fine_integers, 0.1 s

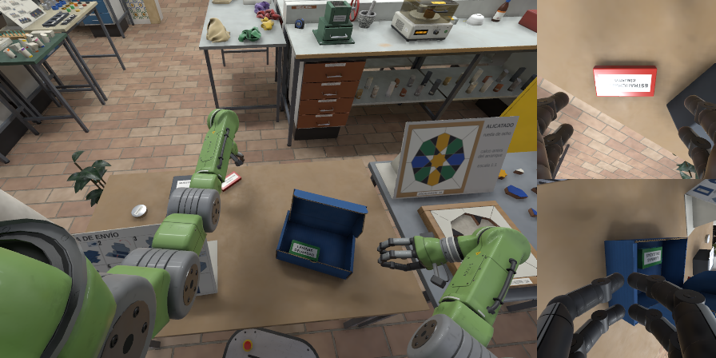R 418 -257 129, -2 72 -69, 5 69 72, 3, tips 18 -9 147, 18 9 146, -18 9 146, -18 -10 146. L 662 319 104, 11 16 -98, -82 57 0, 116, tips 18 66 147, 18 -66 147, -18 -65 147, -18 65 147. Base. Camera 107 16 802, 60 14 -79, 22 -97 0
41763,-25688,12862,-604,-28576,-12184,255,1829,-938,14675,1842,917,14627,-1842,909,14626,-1842,-956,14645,66154,31930,10396,-13677,26314,1368,11589,1821,6598,14663,1842,-6591,14663,-1842,-6549,14704,-1842,6532,14658,0,0,0

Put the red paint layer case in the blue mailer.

41787,-25666,12859,-604,-28570,-12189,297,1830,-978,14652,1842,912,14608,-1842,975,14606,-1842,-963,14611,66393,32029,7858,-13990,26354,1268,11517,1822,6628,14684,1842,-6539,14631,-1842,-6502,14701,-1842,6560,14651,9,13,-1
